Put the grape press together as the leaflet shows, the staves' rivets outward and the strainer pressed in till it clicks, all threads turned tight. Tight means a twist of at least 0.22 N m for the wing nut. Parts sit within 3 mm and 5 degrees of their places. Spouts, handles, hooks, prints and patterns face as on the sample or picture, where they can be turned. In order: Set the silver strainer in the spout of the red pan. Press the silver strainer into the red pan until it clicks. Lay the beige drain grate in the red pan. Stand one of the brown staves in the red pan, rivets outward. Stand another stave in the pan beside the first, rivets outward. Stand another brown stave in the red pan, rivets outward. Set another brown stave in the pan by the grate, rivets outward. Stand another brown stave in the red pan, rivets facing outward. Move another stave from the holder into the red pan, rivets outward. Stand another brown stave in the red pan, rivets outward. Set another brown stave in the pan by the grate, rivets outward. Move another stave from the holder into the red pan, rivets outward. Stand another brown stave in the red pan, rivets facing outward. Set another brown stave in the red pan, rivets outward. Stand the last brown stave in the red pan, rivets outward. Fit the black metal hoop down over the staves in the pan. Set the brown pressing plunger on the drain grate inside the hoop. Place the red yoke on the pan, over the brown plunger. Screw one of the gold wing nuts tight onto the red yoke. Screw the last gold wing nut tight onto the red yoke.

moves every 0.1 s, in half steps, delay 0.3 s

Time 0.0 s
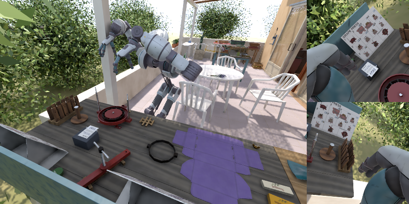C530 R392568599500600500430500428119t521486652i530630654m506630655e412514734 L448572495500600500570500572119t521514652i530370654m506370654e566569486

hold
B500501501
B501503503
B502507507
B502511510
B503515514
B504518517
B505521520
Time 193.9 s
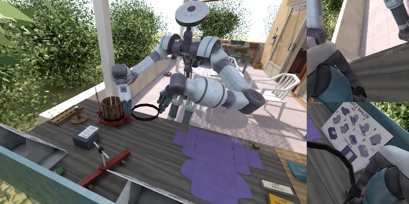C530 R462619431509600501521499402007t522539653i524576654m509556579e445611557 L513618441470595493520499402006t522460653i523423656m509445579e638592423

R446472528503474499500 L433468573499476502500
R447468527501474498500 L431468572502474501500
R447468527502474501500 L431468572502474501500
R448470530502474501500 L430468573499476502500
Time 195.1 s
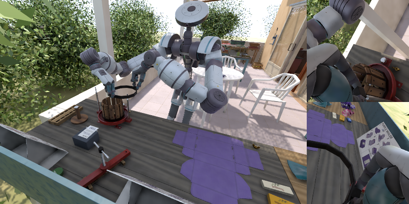C530 R431600450507600506570499428007t522539653i524576654m509556579e433593559 L468599484479595478570500428006t522460653i523423656m509445579e587593424

R452506537501474503500e478462514 L417504574500474500500
R455514537502476501500e474452523 L418512572500474500500
R457528538502476501500e479458524 L422526570499476502500
R459542535502478501500e487480515 L426540565499478502500
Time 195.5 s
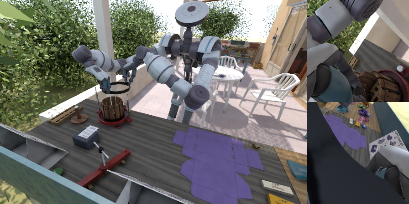C530 R421598457505600507582499443007t522539653i524576654m509556579e430587560 L451597498483595475582500442006t522460653i523423656m509445579e565592432

R465562529502480501500 L436560558499482502500
R472578522501484503500 L448578547499486502500
R481588514502490504500 L466588532499492502500
R492590504501494503500 L484590520499496502500
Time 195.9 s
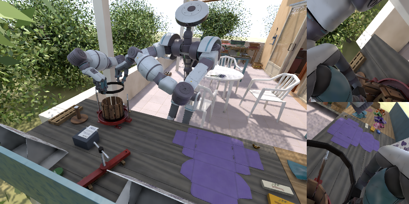C530 R413604466505600508591499458007t522538653i524576654m509556579e426580565 L435604511488595472591500458006t521460653i523423656m509445579e546593444

R498578499 L496576512e515536513
R502556497 L502554508e514524505
R501528496 L503526507e508510503
Le503506502
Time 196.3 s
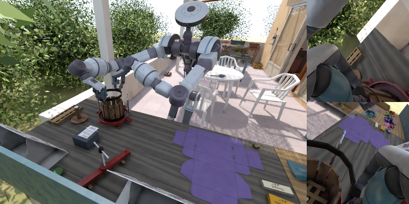C530 R409622469504600508593499464007t523538653i524576654m509556579e427586567 L429622515489595471593500464006t521460653i523423656m509445579e543601452

L502502508
hold
R502504497
R504506498501500503500 L503506509t506464485m500499499
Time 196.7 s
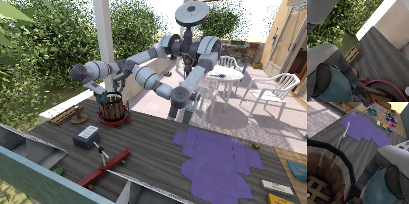C530 R409627469503600508593500464007t523538653i524576654m509556579e428589567 L429626515488595471593501464006t521460653i523423656m509445579e545605452

R507512500 L506512512502500501500
R507518500 L506518512
R504520498 L505520511
R501520496501500503500 L502520508
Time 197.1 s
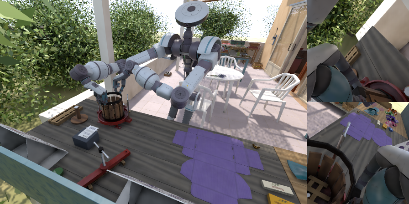C530 R409628469503600508594500465007t523538653i524576654m509556579e428589568 L429627515488595471593501464006t521460653i523423656m509445579e545605452

R499522494 L501522506
R501524496 L501522506498502499500
R501524496 L503522507
R502524497 L502522508
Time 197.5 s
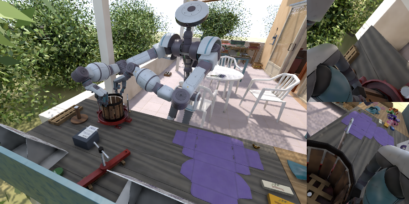C530 R410632470502600508594501465007t523538653i524576654m509556579e429591569 L429632516488595472594502465006t521460653i523423656m509444578e546608453

R501520496 L502522508
R501514496
L503506507
hold
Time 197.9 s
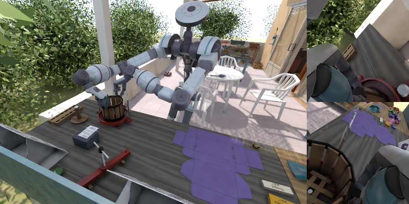C530 R410637470502600508594501465007t523538653i524576654m509556579e429593569 L429636516488595471594501465006t522460653i523423656m509444578e548610453

hold
Rt502528490i505474490 Lt505472490i506530489
Rt500510498i501491498 Lt502490497i502511497
R499508494t500499500i499500500 Lt499500500i499500500
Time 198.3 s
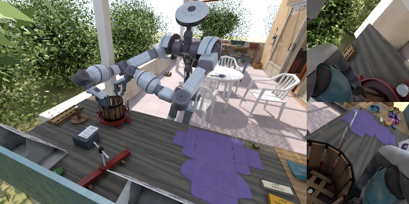C530 R410637470502600508594501465007t523538653i524576654m509556579e430593568 L429636516488595471594502465006t521460653i523423656m509444578e548610454

Ri499500500 Lt500505501i491491501
R500508500t502499500i500501500 L496498495t499510502
Lt500506501i498492501
R499502502t501497500i500502499 Lt500505500i498492501
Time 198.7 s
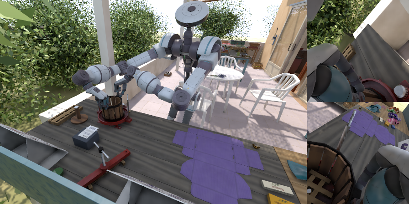C530 R410637469502600508594501465008t521537653i524577655m509556579e430593568 L430637517488595472593501464000t522452651i529434653m509444578e548611454

R499498502t501493500i499505499m500499503 L496496495t500507500i497488500m500501504
R499490502t500488500i498510499m500499508 L496486495t500509500i496485500m500502508
R499480502t500489500i498510499m500498509 L496476495t500508500i495483499m500502509
R500464500i498507499m500499509e492480502 L496462495i494487499m500501509
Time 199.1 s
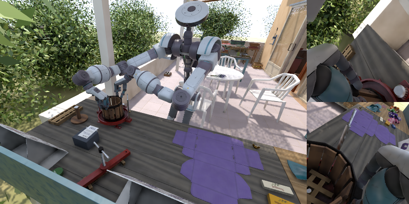C530 R410637469502600508594501465012t522536653i524581655m509556579e430594568 L430637518488595472593501464010t521463653i526423655m509444578e548610454

R501452498t499500500i500501500m500500506 L498454499i497495499m500499507
R500448500t500503500i500498501m500501504 L500450500i500504500
R502458501i500497501 L502456501i501507500e487476491
R500470500t500502500 L500466500i501506500e490480493
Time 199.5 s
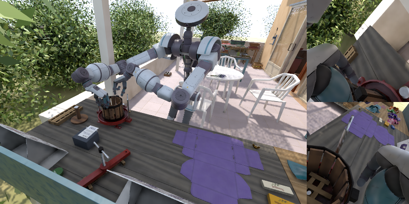C530 R410631469502600508593502465028t522524653i522592654m509553590e429591568 L429631517488595471593501464026t521472653i521404654m509447589e546608453

R498476499m500500501 L498476499i500503500m500500501e493486495
Ri500499500 L498488499
R500496500 L500496500
Li500501500
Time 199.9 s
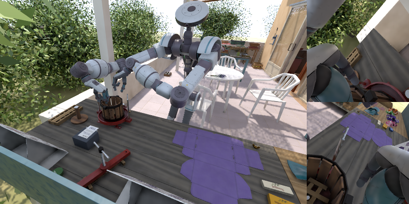C530 R410623469501600508594502465024t522527653i522589655m509554592e427588568 L430622517488595471593501464024t521473653i522410654m509445592e544603452

hold
hold
hold
hold
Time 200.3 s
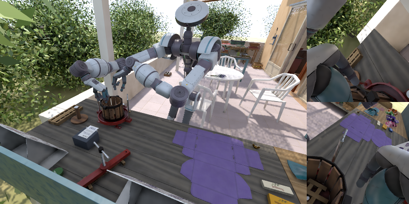C530 R410622469502600508594502465023t522527653i522589655m509554593e427587568 L429621517488595471593501464024t521473653i522411654m509446593e543603452

hold
hold
hold
hold
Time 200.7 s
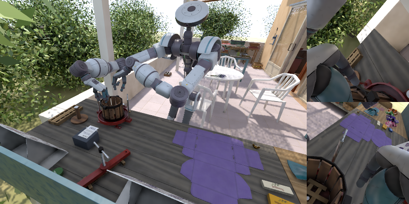C530 R410622469502600508594501465023t522527653i522589655m509554593e427587568 L429621517488595471593501464024t521473653i522411654m509446593e543602452

hold
hold
hold
hold
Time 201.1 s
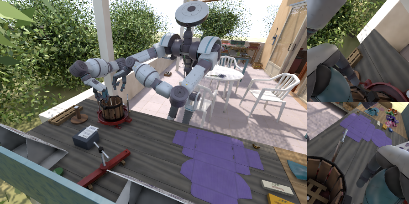C530 R410622469502600508594501465023t522527653i522589655m509554593e427587568 L429621517488595471593501464024t521473653i522411654m509446593e543602452

hold
hold
hold
R500482500 L498482499500496500500
R500466500500498500500 L494464498500492500500
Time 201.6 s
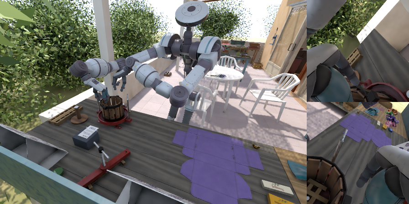C530 R410622469502600508594501465023t522527653i522589655m509554593e427587568 L429621517488595471593501464024t521473653i522411654m509446593e543602452

R501452498500494500500e490466493 L486464495500490500500
R503460499499490497500e487458494 L485486494499490497500
R503486495499492497500e493474493 L488512496
R505516493501494498500 L492526497
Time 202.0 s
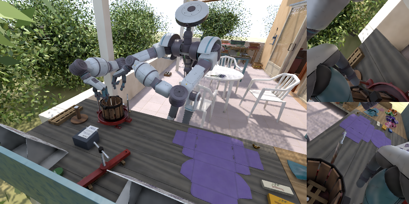C530 R410620469502600508594501465023t522527653i522589655m509554593e427586567 L429619517489595471594501466024t521473653i522411654m509446593e541601452

R505538493501496498500 L498524499500498500500
R502536497 L499508497
R500520500
hold
